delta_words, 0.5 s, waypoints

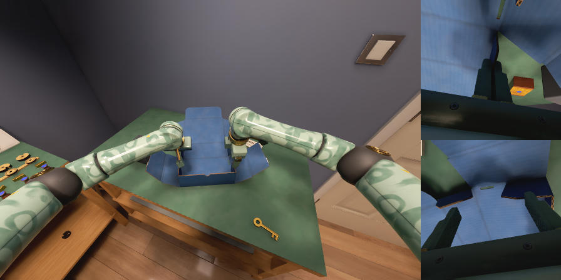R 95 441 393, -1 97 25, 5 25 -97, 92. L -134 472 454, -3 85 53, -100 0 -5, 3. Base. Camera 541, 0 68 74, 100 0 0

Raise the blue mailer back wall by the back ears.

R down 7 away 1 tipaway 1 open 1 L right 5 down 26 near 41 tipnear 9 cw 1 tipright 1 close 2 B500500500
